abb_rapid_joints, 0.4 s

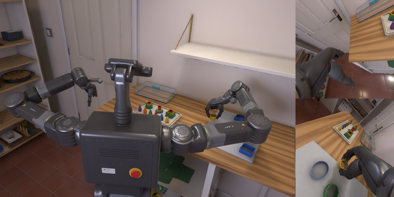R joints 110 79 -99 80 126 -83 -68, 435 -454 82, 0 0 -100, 36 93 0, 29, tips 15 24 124, 24 68 125, 6 68 125, -10 42 56, -22 41 51. L joints 103 68 -78 123 74 -84 55, 447 270 136, 0 0 -100, -100 0 0, 96, tips 15 12 123, 21 -106 124, 4 -106 125, -13 -107 122, -28 -104 102. Torso joints 254. Base. Camera -617 -131 758, 87 5 -49, 8 -100 2
T_ROB_R: MoveAbsJ [109.6,79.1,-98.6,80.1,126.1,-82.7,-68.4], vmax, fine, tool0;
T_ROB_R: g_MoveTo 28.9;
T_ROB_R: Set_thumb [15.1,23.8,124.1];
T_ROB_R: Set_index [23.5,67.6,125.2];
T_ROB_R: Set_middle [6.3,67.8,125.1];
T_ROB_R: Set_ring [-10.2,41.7,56.3];
T_ROB_R: Set_little [-21.8,41.4,51.2];
T_ROB_L: MoveAbsJ [103.4,68.3,-78.0,123.4,73.8,-83.8,54.9], vmax, fine, tool0;
T_ROB_L: g_MoveTo 96.0;
T_ROB_L: Set_thumb [15.1,12.0,123.1];
T_ROB_L: Set_index [21.1,-105.7,124.2];
T_ROB_L: Set_middle [4.0,-106.2,125.3];
T_ROB_L: Set_ring [-12.5,-106.9,121.5];
T_ROB_L: Set_little [-28.1,-104.4,102.2];
Set_torso [254.4];
Set_base [0.0,0.0,0.0];

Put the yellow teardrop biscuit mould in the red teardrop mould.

T_ROB_R: MoveAbsJ [115.8,81.2,-102.2,98.2,110.8,-65.3,-27.3], vmax, fine, tool0;
T_ROB_R: g_MoveTo 14.4;
T_ROB_R: Set_thumb [16.2,37.6,121.0];
T_ROB_R: Set_index [22.5,60.1,123.5];
T_ROB_R: Set_middle [6.2,61.4,123.1];
T_ROB_R: Set_ring [-10.2,43.7,55.3];
T_ROB_R: Set_little [-21.5,41.6,51.0];
T_ROB_L: MoveAbsJ [102.9,68.3,-77.7,123.4,73.6,-83.8,54.9], vmax, fine, tool0;
Set_torso [255.2];
Set_base [-0.1,0.0,0.0];
